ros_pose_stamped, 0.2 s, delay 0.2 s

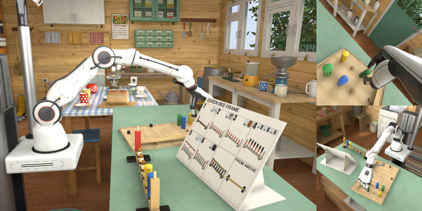R 843 132 81, -1 0 -100, 95 31 -1, 21, tips 21 37 176, 22 97 178, 9 62 105, -14 57 94, -30 56 85. Base. Camera 386 -1229 486, 15 96 -23, 99 -15 1
pose: {position: {x: 0.8430, y: 0.1320, z: 0.0810}, orientation: {x: -0.587, y: -0.810, z: 0.002, w: 0.002}}
gripper: {position: 0.0212}
thumb: {thumb_x: 0.0212, thumb_y: 0.0368, thumb_z: 0.1761}
index: {index_x: 0.0217, index_y: 0.0968, index_z: 0.1781}
middle: {middle_x: 0.0093, middle_y: 0.0617, middle_z: 0.1047}
ring: {ring_x: -0.0144, ring_y: 0.0572, ring_z: 0.0941}
little: {little_x: -0.0305, little_y: 0.0558, little_z: 0.0846}
base: {forward: 0.0000, left: 0.0000, turn_left: 0.000}

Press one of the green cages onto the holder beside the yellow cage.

pose: {position: {x: 0.8435, y: 0.1316, z: 0.0748}, orientation: {x: -0.587, y: -0.809, z: 0.002, w: 0.001}}
gripper: {position: 0.0215}
thumb: {thumb_x: 0.0213, thumb_y: 0.0368, thumb_z: 0.1761}
index: {index_x: 0.0211, index_y: 0.0967, index_z: 0.1773}
middle: {middle_x: 0.0089, middle_y: 0.0624, middle_z: 0.1043}
ring: {ring_x: -0.0144, ring_y: 0.0566, ring_z: 0.0938}
little: {little_x: -0.0301, little_y: 0.0558, little_z: 0.0846}
base: {forward: 0.0001, left: 0.0002, turn_left: 0.000}
